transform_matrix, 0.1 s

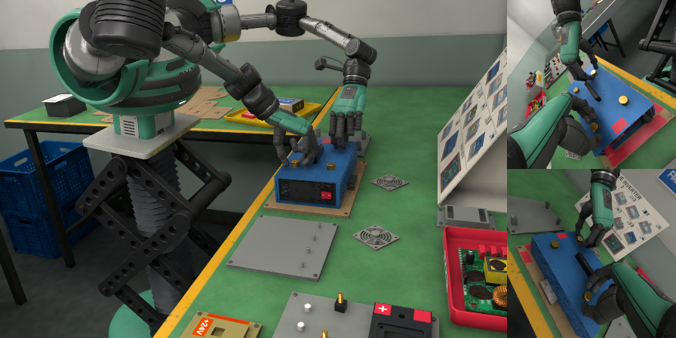R 404 -42 89, 0 -1 -100, 90 44 0, 27, tips 15 26 125, 24 67 125, 6 67 126, -10 41 65, -22 40 58. L 485 99 88, 1 2 -100, 14 99 3, 27, tips 15 -26 124, 23 -68 125, 6 -67 125, -10 -41 65, -22 -40 58. Base. Camera 681 -938 492, -36 84 -41, 93 36 -8
right matrix: -0.439 0.899 0.002 0.404 0.898 0.439 -0.012 -0.042 -0.012 -0.004 -1.000 0.089; gripper: 0.027; thumb: 0.015 0.026 0.125; index: 0.024 0.067 0.125; middle: 0.006 0.067 0.126; ring: -0.010 0.041 0.065; little: -0.022 0.040 0.058
left matrix: -0.989 0.145 0.009 0.485 0.145 0.989 0.025 0.099 -0.006 0.026 -1.000 0.088; gripper: 0.027; thumb: 0.015 -0.026 0.124; index: 0.023 -0.068 0.125; middle: 0.006 -0.067 0.125; ring: -0.010 -0.041 0.065; little: -0.022 -0.040 0.058
base: 0.000 0.000 0.000

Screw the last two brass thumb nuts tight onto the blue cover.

right matrix: -0.739 0.673 -0.002 0.404 0.673 0.739 -0.006 -0.043 -0.003 -0.006 -1.000 0.090; thumb: 0.015 0.025 0.124; ring: -0.010 0.041 0.066
left matrix: -0.974 -0.226 0.012 0.485 -0.226 0.974 0.014 0.098 -0.015 0.011 -1.000 0.089; thumb: 0.015 -0.025 0.124; ring: -0.010 -0.041 0.066
